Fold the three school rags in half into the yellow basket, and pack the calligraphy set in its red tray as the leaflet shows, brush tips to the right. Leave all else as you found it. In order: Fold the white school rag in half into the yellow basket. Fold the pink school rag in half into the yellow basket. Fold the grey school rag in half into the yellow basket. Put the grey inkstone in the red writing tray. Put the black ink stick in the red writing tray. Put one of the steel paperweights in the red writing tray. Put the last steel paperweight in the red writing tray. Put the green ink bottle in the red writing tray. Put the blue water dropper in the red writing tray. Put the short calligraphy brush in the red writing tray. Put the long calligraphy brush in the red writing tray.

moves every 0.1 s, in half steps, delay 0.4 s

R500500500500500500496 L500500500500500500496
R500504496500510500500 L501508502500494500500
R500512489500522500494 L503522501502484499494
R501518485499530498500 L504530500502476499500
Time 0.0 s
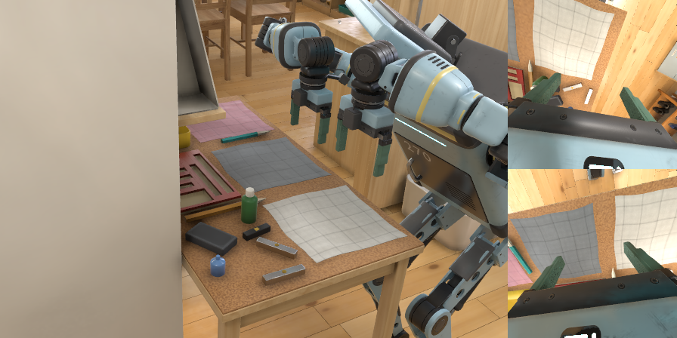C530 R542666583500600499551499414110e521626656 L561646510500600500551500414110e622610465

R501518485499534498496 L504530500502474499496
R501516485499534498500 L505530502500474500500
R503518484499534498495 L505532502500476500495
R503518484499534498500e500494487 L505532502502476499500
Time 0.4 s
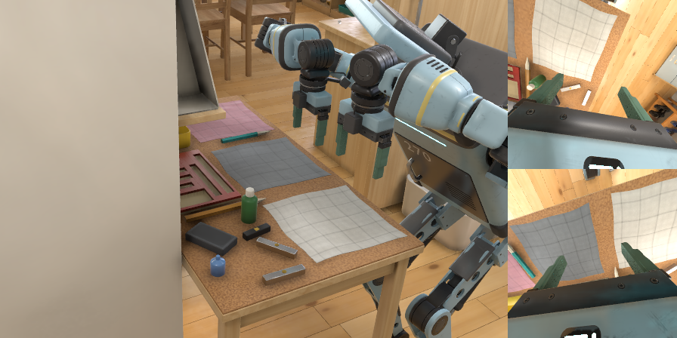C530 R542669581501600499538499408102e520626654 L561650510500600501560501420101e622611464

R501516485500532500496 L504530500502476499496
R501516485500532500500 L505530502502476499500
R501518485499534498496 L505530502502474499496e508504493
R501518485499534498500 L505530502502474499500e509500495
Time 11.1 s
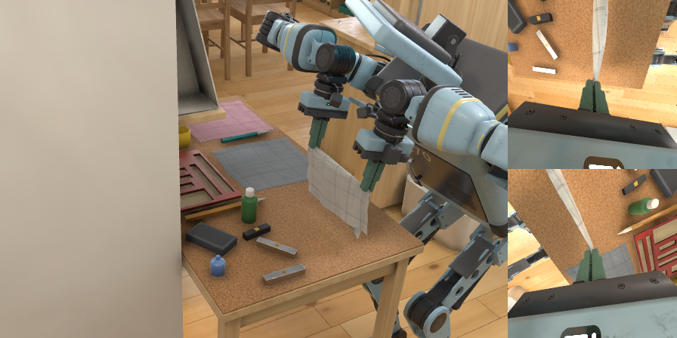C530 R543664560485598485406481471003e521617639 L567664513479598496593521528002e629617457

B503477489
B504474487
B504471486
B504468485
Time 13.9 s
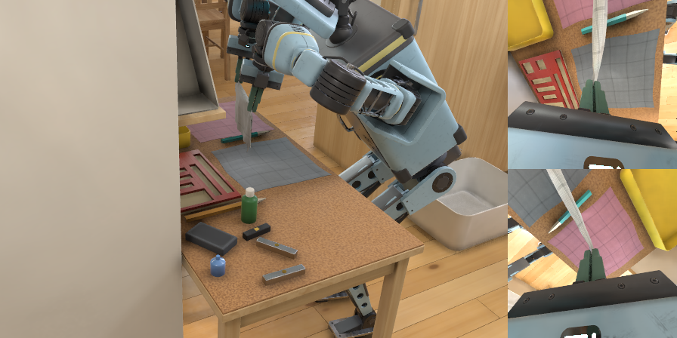C530 R495664663482598489402481498003e495617745 L505664611479598502598521502002e550617540

hold
hold
R478498508501490504500 L485498510503490501500
R456496519502480506500 L469496520506480504500
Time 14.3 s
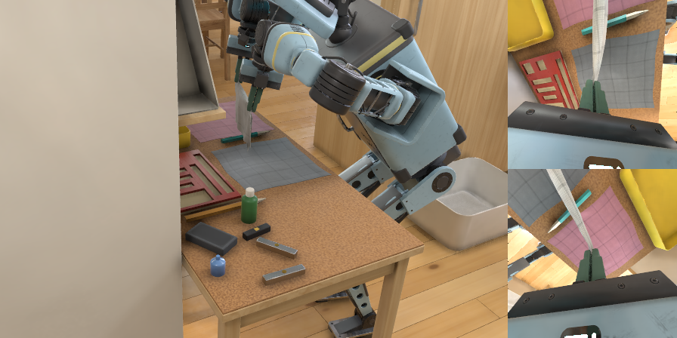C530 R495664662482598489402481498003e495617744 L505664611479598502598521502002e550617540

R447498524502476506500 L465498526506476504500
R446498522503476507500 L467498525506478504500
R449496519503476507500 L465496521507478506500
R451496516503476507500 L465496521507476506500
R451498518503476507500 L466498523507476506500
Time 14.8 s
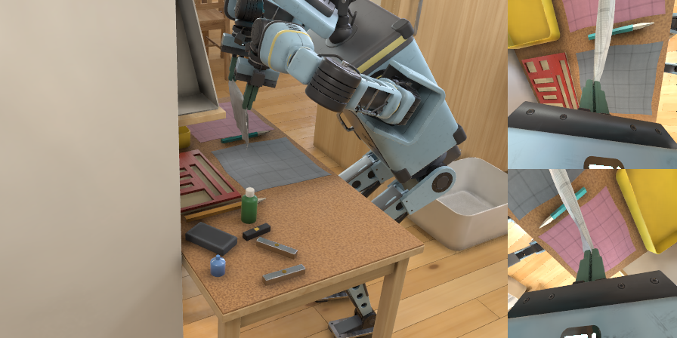C530 R487663666480597488403478486003e495620749 L500663615477597503596523515002e547616544

R451500518503476507500 L465498521505476507500
R452500516503476507500e504510516 L467500521506476504500
R454500515503476507500e506504515 L467500521506476504500
R454498515503476507500 L465500520507478506500
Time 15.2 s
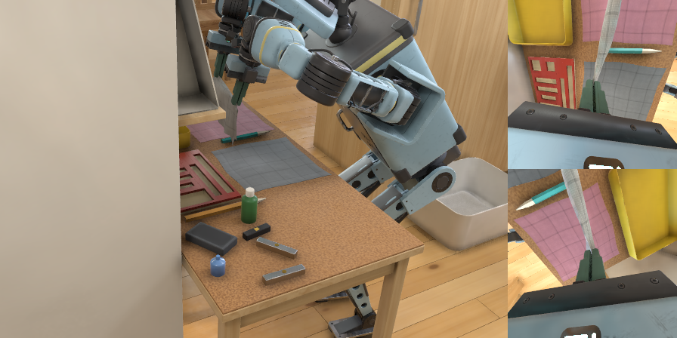C530 R476663670477596486409474468003e496624753 L492663620472596503591525532002e543616549

R454498515503478507500 L465498521507478506500
R454500515505486509500 L467500521502484506500
R453502517508494510500 L465500521498490507500e485490533
R456502519509498512500 L466502523498494507500
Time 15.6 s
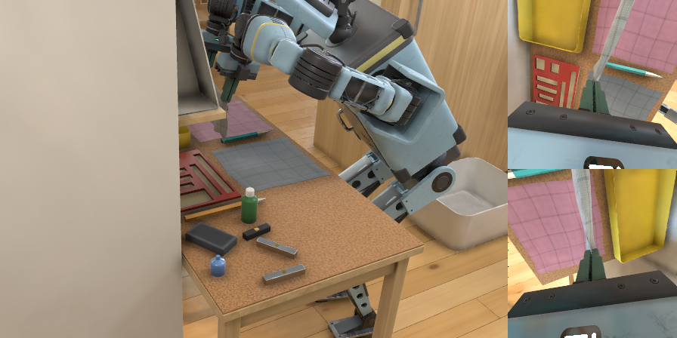C530 R466663673475595483418470451003e496626756 L485663624468595502583527549002e539615555

R456502519509498512500 L465502526498494507500
R456504519509498512500 L465504526496494506500
R456504519507500512500 L464504524496494506500
R457504516506500511500 L466504519498494507500
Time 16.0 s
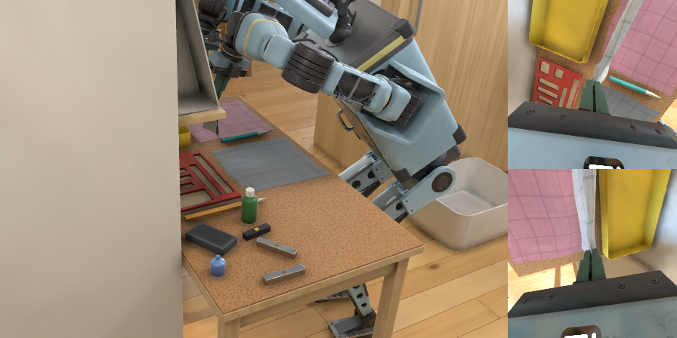C530 R456663677469594486424467444003e496627756 L477663629464593499577530557002e535614562

R459506511508498510500 L469506514498494507500
R462508501509498512500 L468508506496494506500
R462508495507498512500 L470508500496496506500
R462512489502500512500 L469512492496498508500
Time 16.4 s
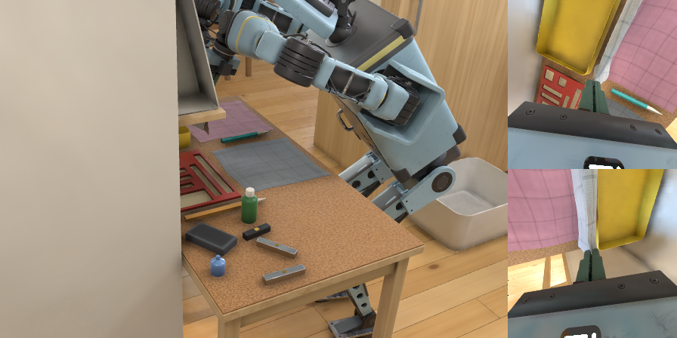C530 R446664681462592491427464442003e496628756 L469664634460592495573534559002e531614570

R461516482498500511500 L467518487497498510500
R458524479495500510500 L463524480495500510500
R457532477493500511500e489514483 L457530476493500511500
R457536476493500511500e489516481 L454536474493500511500
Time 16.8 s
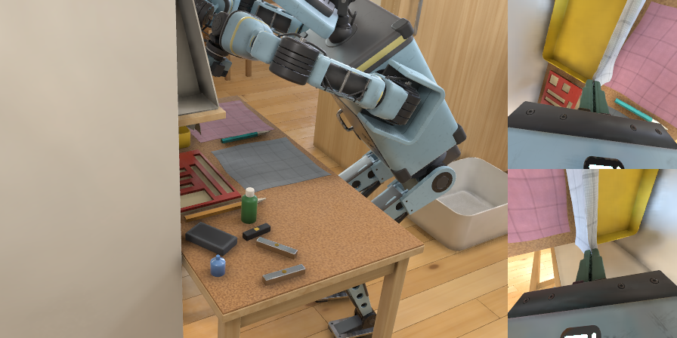C530 R437666680454589495431461439003e494629752 L463666635456590492569539561002e529615574

R457536476493500511500e489518481 L454536474495500510500
R457534476493500511500 L454534474496500512500
R459530477495500510500 L459530477495500510500
R475518486 L475518486496500506500
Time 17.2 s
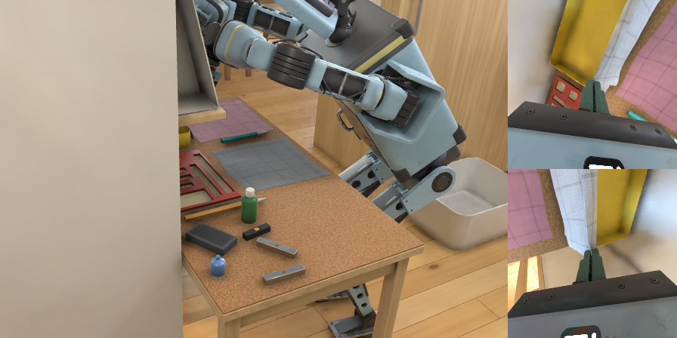C530 R428672676447585492434454441003e491632748 L453672630450585488566547559002e527620574

R494504496499498503500
hold
hold
hold
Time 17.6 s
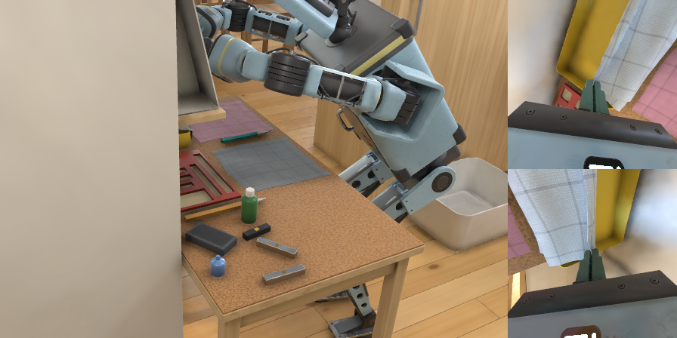C530 R420679671442581490437448443003e489636744 L445679625444582485563553557002e525624574

hold
hold
hold
hold
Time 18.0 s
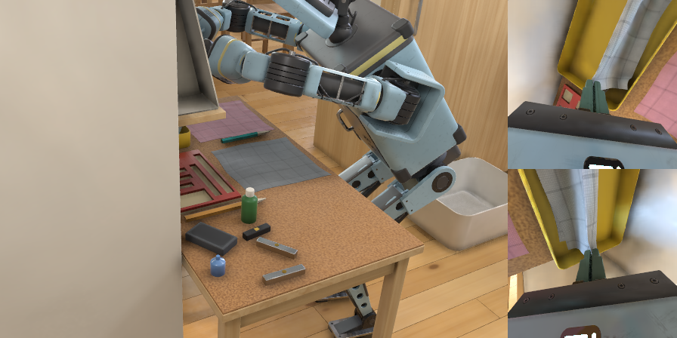C530 R420678671442581489438447442003e489636744 L445678625444582485562553557002e525624574

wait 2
R484510491 L484510491
R468520482 L468520482e496510506
R463526480 L463526480501500502500e492516507
R463524482 L465522481
R468520482 L468522482
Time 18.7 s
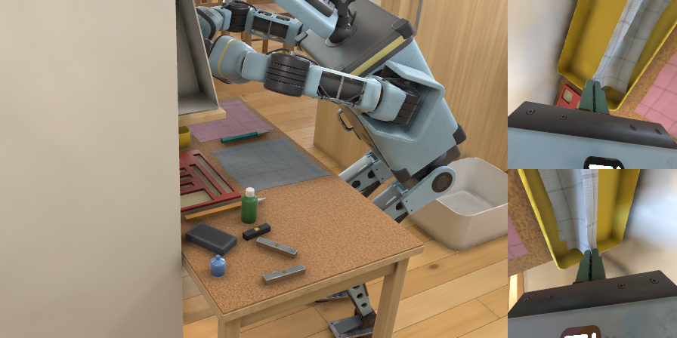C530 R419679670442581489438447442003e489636743 L444679624444582485562553557002e525625574

R470524481 L468522482
R468524484 L468524484
R470526483 L471526485
R473526484 L473528484
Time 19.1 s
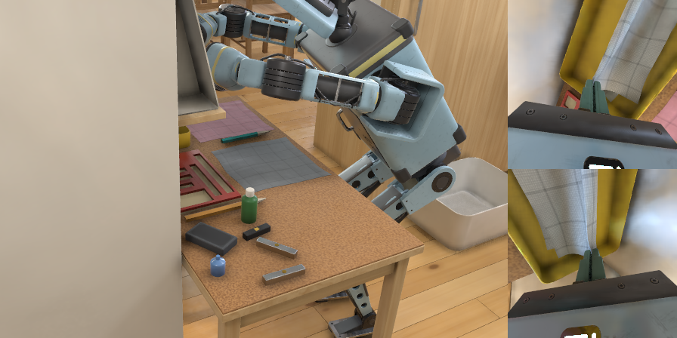C530 R411684666442581489437448442003e487639736 L436684620444581485562553557002e523629576

R473526484 L473528484
R474528486 L474528486
R478528487 L476526488
R486516492 L486516492
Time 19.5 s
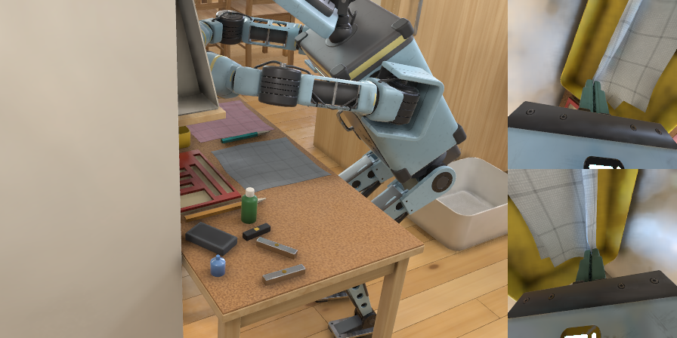C530 R405690663442581489437448442003e485643728 L430690617444581485562553557002e521634578

hold
R500498500
hold
hold
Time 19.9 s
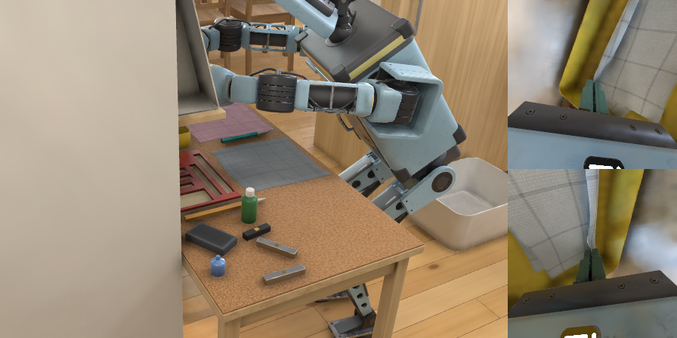C530 R400695660442581489437448442003e485646722 L425695614444581485562553557002e520639580

R495500498500500500510 L495500498500500500510
R492500496500500500518 L492500495500500500518
R492500495 L492500496
R494498496500500500511 L495498498500500500510
hold
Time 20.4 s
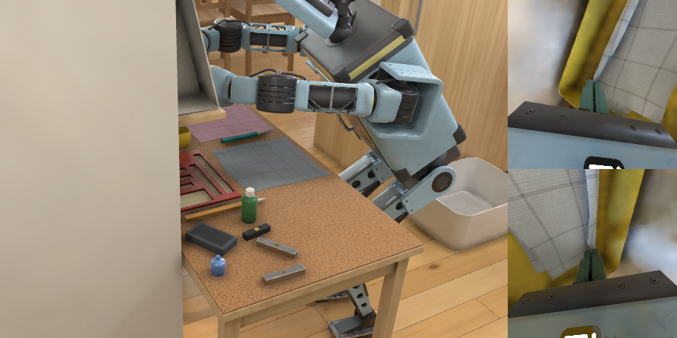C530 R400695660442581489438447442003e485646721 L425695614443581485562554557003e520639580

R500496500 L498496501
R503490501 L501490504
R505482502 L506482504
R508474505 L510474505
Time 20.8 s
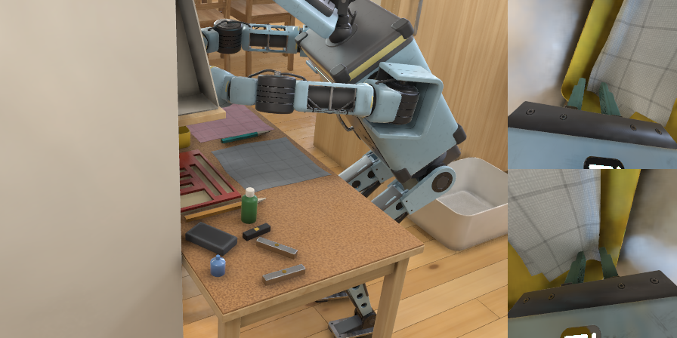C530 R398695659442581489437447442031e485647719 L423695613444581485562553557030e520639581

R512470508 L513470506
R519470512501500497500 L519468510502500495500
R525468514504500492500 L524468512504500492500
R532466516505500492500 L532468516504500492500
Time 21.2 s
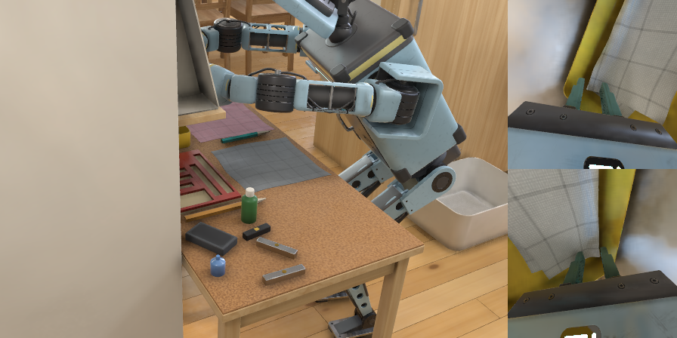C530 R399692659442581489438447442031e485645721 L424692614443581485562554557030e520637580

R537468520505500492500 L537466520504500492500
R543466524504500492500 L543464524505500492500
R544466526504500492500 L545466524505500492500
R530478517 L529480515
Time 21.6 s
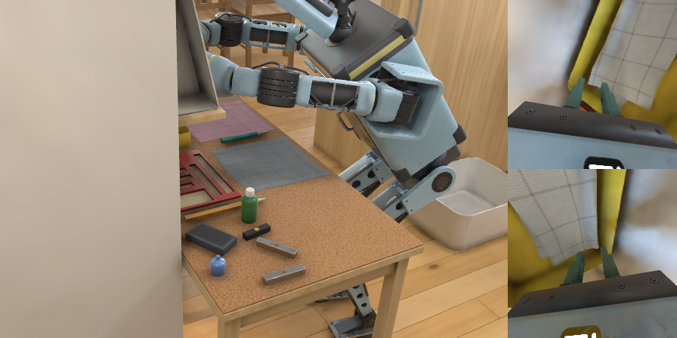C530 R404685662445583490436450441031e485640726 L429685616446583487564550558030e522632578

R510494505501500497500 L510494505
L500502500
hold
hold
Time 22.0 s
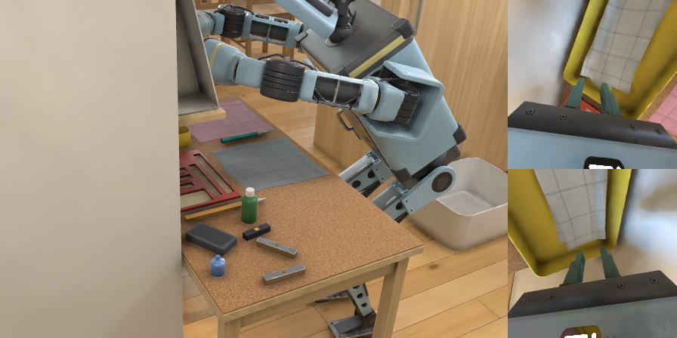C530 R413678667449586493434455440031e487636733 L438678621451587490566545560030e524627576

hold
L494518502501496497490
L489536504501492497480
L487542505502490499500
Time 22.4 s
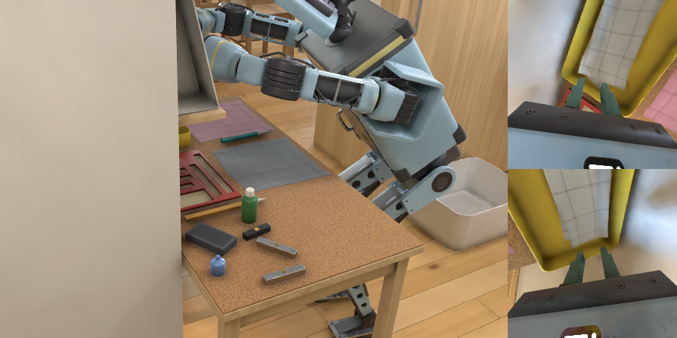C530 R413678667450586493433456440031e487636733 L438677621451587490567545560030e524627576

L486536503502490499490
L487536500504490499500
L487536500504492499500
L483536496503494497500
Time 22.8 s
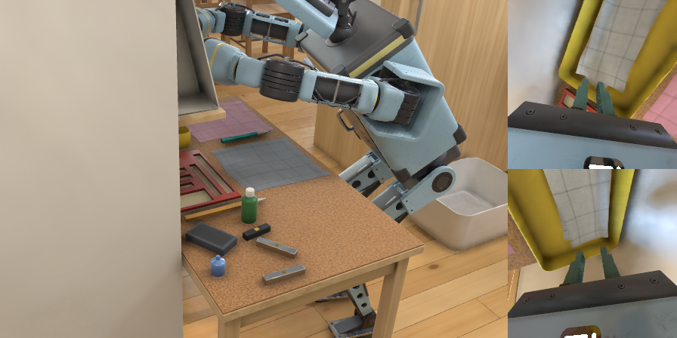C530 R413678667450586493433456440031e487636733 L437682622453587488565543563010e522631579

L482534496504498494500
L482532496504500492500
L486528497504500492500
L493520498
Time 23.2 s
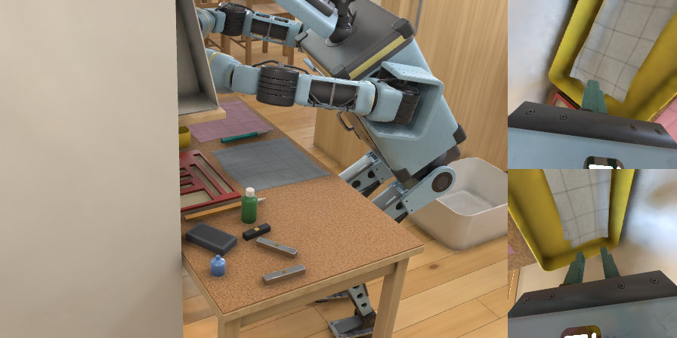C530 R413678667450586493433456440031e487636733 L434690622455588487561541568000e520636583

L497514499
L500508500
L500506500
L500508500
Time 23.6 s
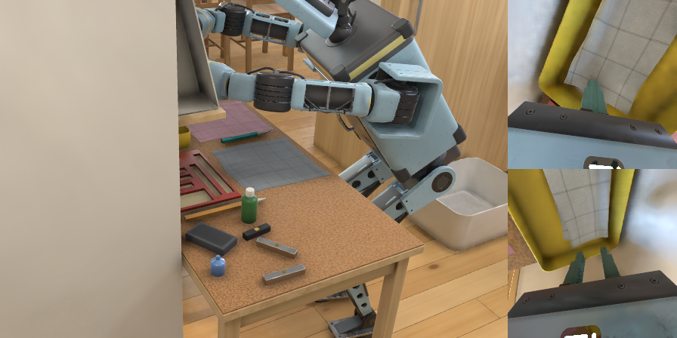C530 R413678667450586493433456440031e487636733 L430697621460591490562535570000e519641587

hold
hold
L500504500
L500502500
L499502498
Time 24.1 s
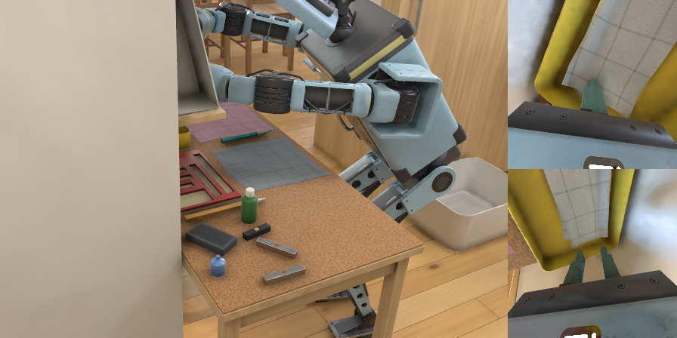C530 R413678667450586493433456440031e487636733 L430698621460591490562536570000e519642587

L497502497
L496502495499500503500
L493502494
L492502490499500503500
L492502490
L491502486499500503500
L489502487
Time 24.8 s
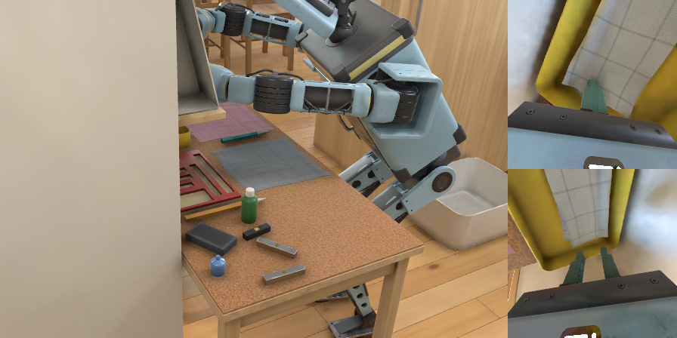C530 R413678667450586493433456440031e487636733 L430698620459590489562537569000e519642587

hold
hold
hold
R502514499495508491500 L505496502
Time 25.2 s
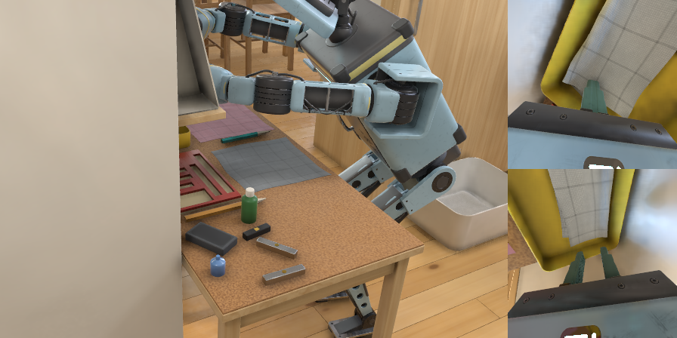C530 R413678667450586493433456440031e487636733 L428698618457590489562538569000e519642587

R504530499492516484500 L511490507501502502500
R505536496491518482500 L514488508500502504500
R507536497489516483500 L516490509501500504500
R507534497489516483500 L521494511505500496500e504484488
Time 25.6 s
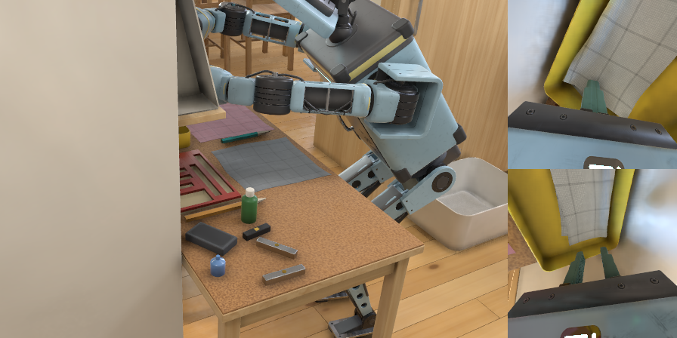C530 R413679667452587493431457442031e486636732 L428698618457590489562538569000e519642586

R506532498490516485500 L526498514507498491500
R505532496494510489500 L530502512508498488500
R506530498 L533504515510498486500
R507528497 L538504516510498486500
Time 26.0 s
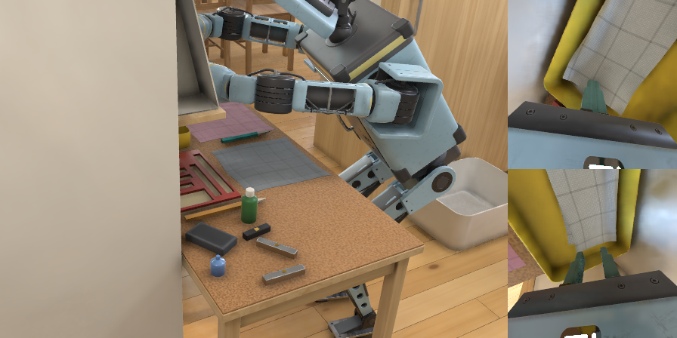C530 R415686667462592492420462453031e486640729 L431696619456589490561538569000e520639582

R506526498 L538504516510498488500
R504516499 L524502508
hold
hold
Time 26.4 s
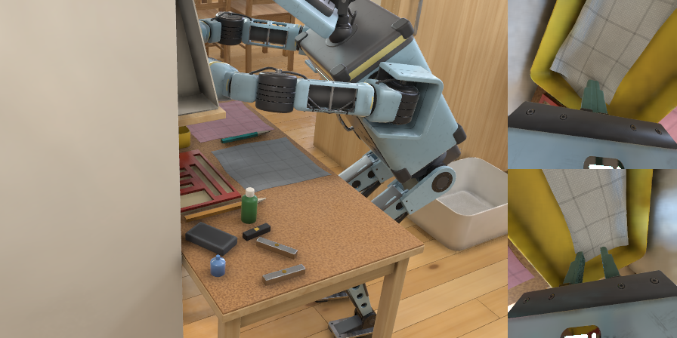C530 R416693666467594490415466460031e485644729 L438696623464593495563528572000e520638580

hold
R500504500 L501504502
R500506500 L503508501
R500508500 L502510499
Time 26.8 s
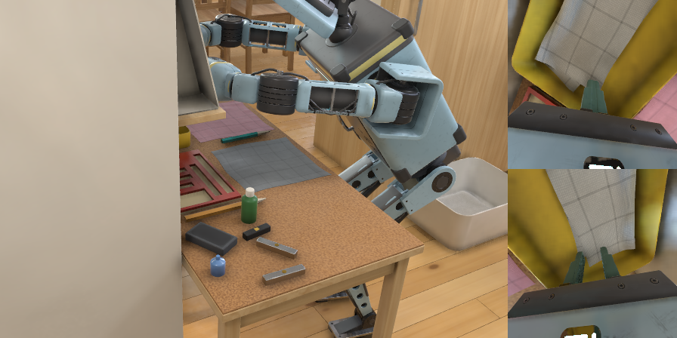C530 R416695666467594490415466460031e485645729 L442696624468595498564523573000e521638578

R500508500 L502508499
R501510502 L502508499
R499508503 L504508499
hold
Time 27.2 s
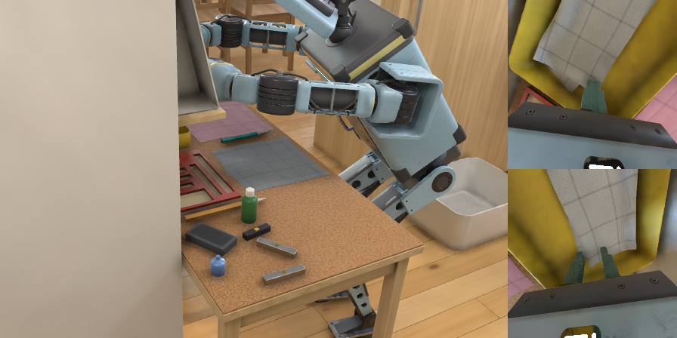C530 R416696666467594490415466460031e485645729 L442698624468595498564523573000e521638578

hold
hold
hold
R500504500
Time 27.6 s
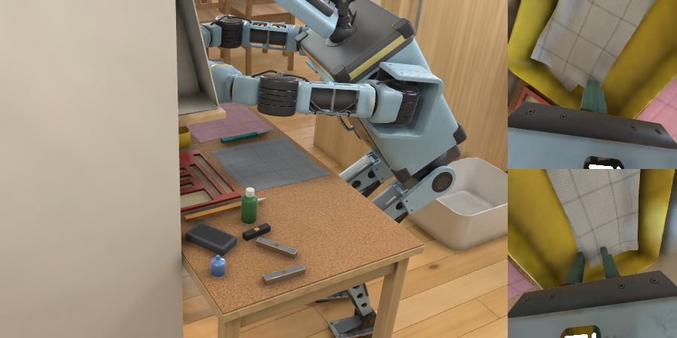C530 R416697666467594490415466460030e485646729 L443698624467595499564523573000e521639577

L500504500
R499504503
L502504499
R500504504
R500504506 L503504497
R498504507
R498504507 L503504497
R499504509 L506504498
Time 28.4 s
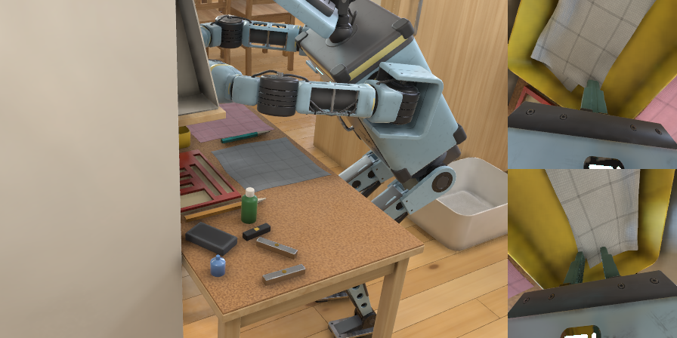C530 R416697666467594490415466460030e485646730 L443698624468595499564523573000e521639577

R498504511 L506504498
R498504511 L505504496
hold
hold
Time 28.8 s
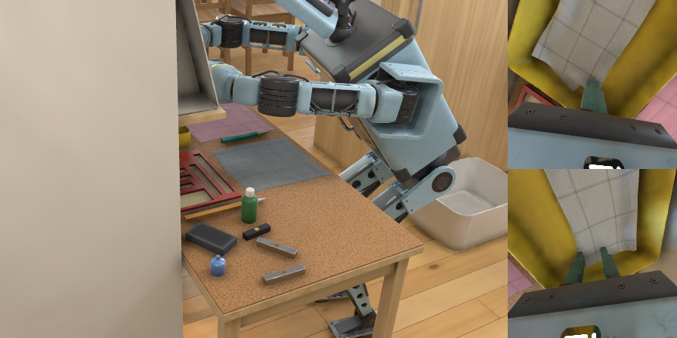C530 R416697668467594490415466460030e485646731 L443698624468595499564523573000e521638576

hold
R500504504 L501504497
R498504507
R498504507 L501504497
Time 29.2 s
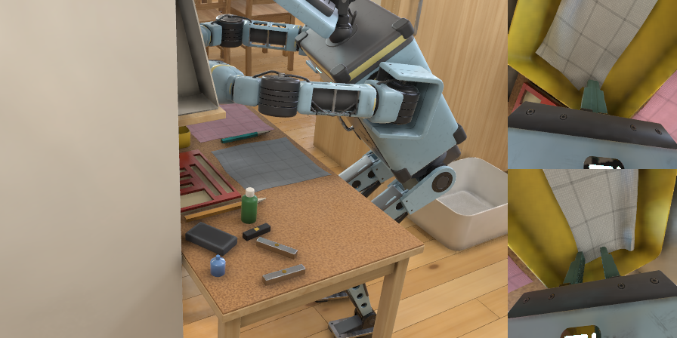C530 R416697669467594490415466460030e486646732 L444698623468595499564523573000e522638575

R500504504 L503504497
R500504504
R498504507 L501504497499500498500
R498504507 L501504497
R500504506 L503504497
